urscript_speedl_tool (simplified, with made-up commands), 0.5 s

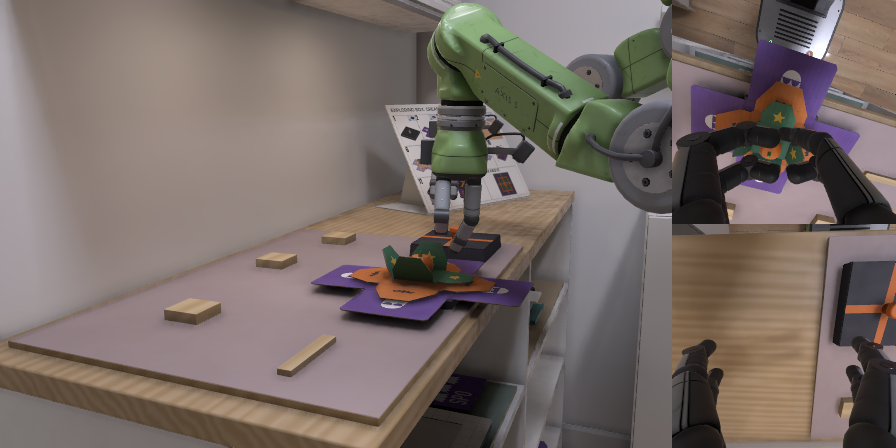R 233 167 1237, 0 100 0, -43 0 -90, 126, tips 19 -82 142, 18 81 142, -18 81 142, -18 -81 142. L 152 180 803, -3 100 4, -18 4 -98, 0, tips 0 0 146, 18 -11 109, -18 -11 108, -18 11 108. Base. Camera 1124, 0 18 98, 100 2 0

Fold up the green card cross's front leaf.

right: speedl(in_tool([0.000, 0.000, 0.000, 0.00, 0.00, 0.00]), a=5)
right: rq_move(1)
right: set_thumb([0.000, 0.000, 0.000])
right: set_index([0.000, 0.000, 0.000])
right: set_middle([0.000, 0.000, 0.000])
right: set_ring([0.000, 0.000, 0.000])
left: speedl(in_tool([0.062, 0.007, 0.071, 0.00, -0.09, -1.12]), a=5)
left: rq_move(255)
left: set_thumb([0.000, 0.000, 0.000])
left: set_index([0.000, 0.000, 0.000])
left: set_middle([0.000, 0.000, 0.000])
left: set_ring([0.000, 0.000, 0.000])
set_base([0.000, 0.000, 0.000])
